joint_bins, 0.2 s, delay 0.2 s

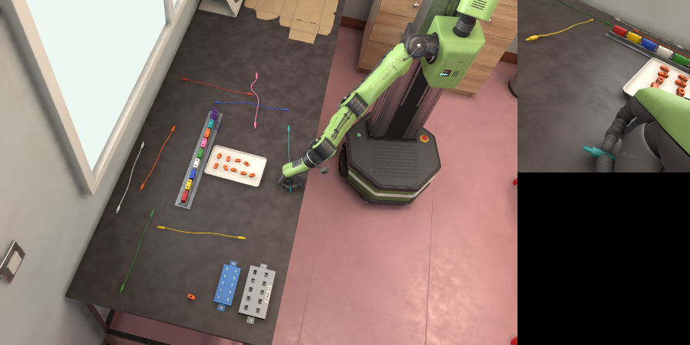R joints 49 42 49 -75 68, 592 -641 1, 27 0 -96, 1 -100 0, 0, tips 18 37 105, 19 56 107, 6 44 64, -10 42 57. Torso joints 498. Base. Camera 1584 -872 1669, -54 6 -84, -2 100 7

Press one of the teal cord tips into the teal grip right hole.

130 132 149 114 105 0 128 128 128 128 128 128 128 128 128 128 128 128 128 128 128 128
